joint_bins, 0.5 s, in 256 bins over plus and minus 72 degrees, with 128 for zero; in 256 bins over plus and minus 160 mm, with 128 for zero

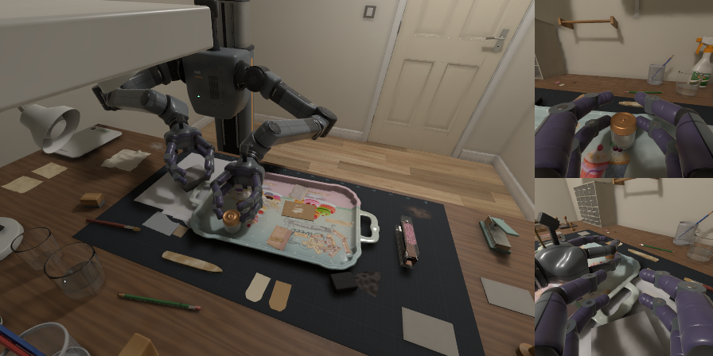R joints 81 15 -76 88 -135 41 -51, 695 295 77, 64 68 -37, 73 -69 0, 50, tips 22 -35 176, 22 34 176, -22 34 176, -22 -34 176. L joints 10 67 -2 109 -163 37 -38, 784 457 67, 98 17 -13, 18 -98 0, 32, tips 22 26 176, 22 -26 175, -22 -29 176, -22 29 176. Torso joints 324. Camera 1192 692 506, -76 -27 -59, -35 94 3

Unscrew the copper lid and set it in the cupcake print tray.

128 128 128 128 128 128 128 83 128 128 128 128 128 128 128 128 128 128 128 128 126 126 131 128 128 128 125 55 128 128 128 128 128 128 128 129 127 128 127 127 129
